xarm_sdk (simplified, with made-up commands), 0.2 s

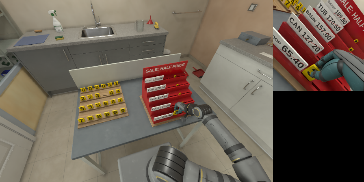R 337 -243 75, 11 -1 -99, 99 2 11, 2, tips 14 31 105, 18 46 105, 3 46 105. Base. Head -17 46. Camera 16 135 698, 67 -20 -72, -28 -96 0
arm.set_servo_cartesian([337.1, -243.0, 75.3, 173.6, 0.7, 91.2])
arm.set_gripper_position(26)
arm.move_thumb(13.9, 31.1, 105.2)
arm.move_index(18.2, 46.2, 105.4)
arm.move_middle(3.2, 46.0, 105.2)
base.move(0.0, 0.0, 0.0)
head.move(-16.5, 45.8)

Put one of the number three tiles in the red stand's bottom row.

arm.set_servo_cartesian([336.6, -242.2, 64.2, 173.7, 0.7, 91.1])
arm.set_gripper_position(0)
arm.move_thumb(14.8, 37.3, 103.6)
arm.move_index(17.9, 42.8, 104.2)
arm.move_middle(3.3, 44.2, 104.4)
head.move(-16.6, 45.8)
